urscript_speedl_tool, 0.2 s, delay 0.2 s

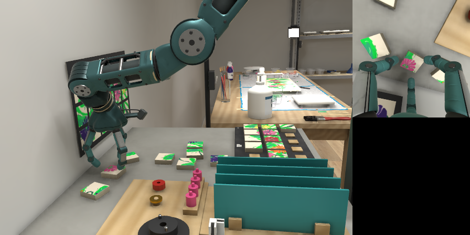R -191 324 758, 0 100 0, -35 0 -94, 64, tips 0 -40 152, 35 20 152, -35 20 152. Base. Camera 366, -1 27 96, 100 5 0

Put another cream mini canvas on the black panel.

speedl(in_tool([0.005, -0.001, 0.026, 0.00, 0.00, -0.05]), a=5)
rq_move(144)
set_thumb([0.000, 0.000, 0.000])
set_index([0.000, 0.000, 0.000])
set_middle([0.000, 0.000, 0.000])
set_base([0.000, 0.000, 0.00])
